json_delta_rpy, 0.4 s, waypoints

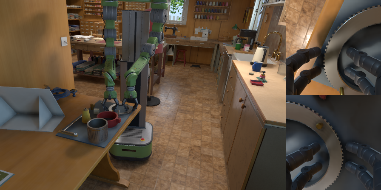R 514 -111 23, 0 0 -100, 19 -98 0, 40, tips 18 -28 147, 18 28 147, -18 28 146, -18 -28 147. L 485 30 23, 0 0 -100, 19 -98 0, 40, tips 18 28 147, 18 -28 147, -18 -28 147, -18 27 146. Base. Camera 1789 179 706, -92 -4 -40, -6 100 5

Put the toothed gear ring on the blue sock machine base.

{"right": {"position": {"x": -0.1, "y": -0.1, "z": -1.1}, "rotation": {"roll": -0.2, "pitch": -0.3, "yaw": -0.1}, "grip": 0.21, "thumb": {"thumb_x": 0.0, "thumb_y": 7.6, "thumb_z": 0.0}, "index": {"index_x": 0.0, "index_y": -6.8, "index_z": 0.0}, "middle": {"middle_x": 0.0, "middle_y": -6.3, "middle_z": 0.0}, "ring": {"ring_x": 0.0, "ring_y": 6.8, "ring_z": 0.0}}, "left": {"position": {"x": -0.4, "y": 0.0, "z": -1.6}, "rotation": {"roll": -0.1, "pitch": -0.3, "yaw": 0.1}, "grip": 0.20, "thumb": {"thumb_x": 0.0, "thumb_y": -7.6, "thumb_z": 0.0}, "index": {"index_x": 0.0, "index_y": 8.3, "index_z": 0.0}, "middle": {"middle_x": 0.0, "middle_y": 6.0, "middle_z": 0.0}, "ring": {"ring_x": 0.0, "ring_y": -6.3, "ring_z": 0.0}}, "base": {"forward": 0.1, "left": -0.1, "turn_left": 0.0}}
